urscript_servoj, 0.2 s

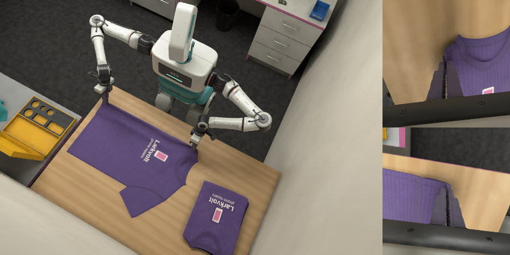R joints 111 91 -120 134 -106 73 -45, 358 -361 843, 24 0 -97, -97 0 -24, 3. L joints 109 69 -121 140 -110 72 -16, 354 257 844, 25 0 -97, 97 0 25, 5. Torso joints 310. Base. Camera 941 413 2456, -39 -13 -91, -47 88 8
servoj([1.9311, 1.5874, -2.0903, 2.3327, -1.8551, 1.2818, -0.7862]) # right
rq_move(248) # right
servoj([1.9030, 1.2033, -2.1058, 2.4493, -1.9132, 1.2620, -0.2808]) # left
rq_move(246) # left
set_torso([0.310])
set_base([0.000, 0.000, 0.0000])

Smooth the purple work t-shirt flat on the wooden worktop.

servoj([1.9502, 1.5844, -2.0598, 2.3314, -1.8130, 1.3233, -0.7959]) # right
rq_move(255) # right
servoj([1.9304, 1.2060, -2.0803, 2.4391, -1.8438, 1.2840, -0.3111]) # left
rq_move(242) # left
set_base([0.000, 0.000, 0.0001])
